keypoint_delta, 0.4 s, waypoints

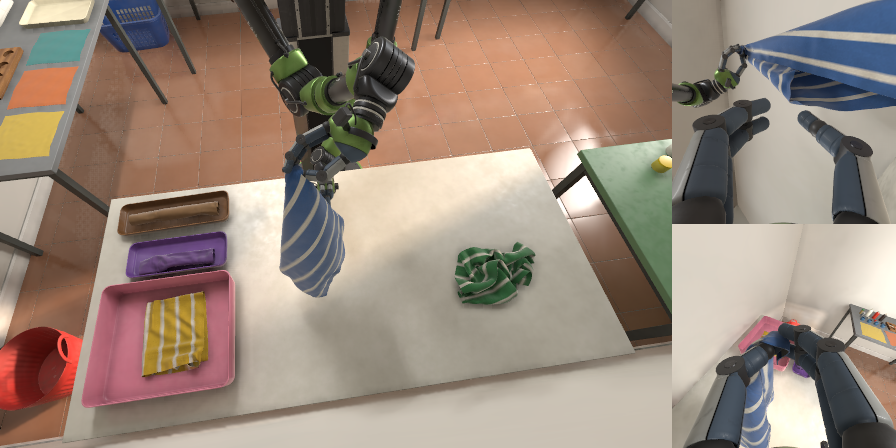R -81 461 336, -87 30 -39, -47 -28 84, 0, tips 0 -5 145, 12 2 148, -12 1 147. L -39 826 496, 6 -66 -75, 5 75 -66, 30, tips 0 24 146, 12 -23 146, -12 -23 146. Base. Camera 1057, -1 90 44, 100 1 0

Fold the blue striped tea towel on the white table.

R505508483482482528488483530t500518491i500485493m500486493 L502502496505500498503495505t500500499i500501500m500500500 B500500500
